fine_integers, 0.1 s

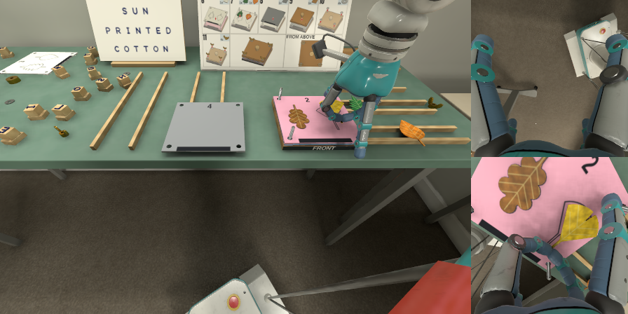R 293 -363 838, 4 -3 -100, -49 -87 1, 0, tips 0 -6 112, 83 0 118, 0 6 112, -87 0 116. L 295 344 930, 0 0 -100, 38 -93 0, 126, tips 0 86 115, 86 0 115, 0 -85 115, -85 0 115. Base. Head -30 50. Camera 143 -39 1075, 56 -32 -77, -50 -87 0
29282,-36281,83845,30207,-7964,673,0,0,-554,11173,8340,0,11795,0,573,11189,-8705,0,11611,29486,34380,93015,-30816,-6049,18,12610,0,8618,11520,8572,0,11548,0,-8544,11504,-8543,0,11505,0,0,0,-5245,8732

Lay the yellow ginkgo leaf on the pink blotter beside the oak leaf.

29290,-36455,82610,30244,-7827,648,21,0,-162,10940,8321,0,11808,0,-20,10781,-8897,0,11531,29478,34373,93014,-30815,-6048,24,12610,0,8610,11526,8491,0,11505,0,-8493,11501,-8492,0,11501,7,0,0,-5240,8732
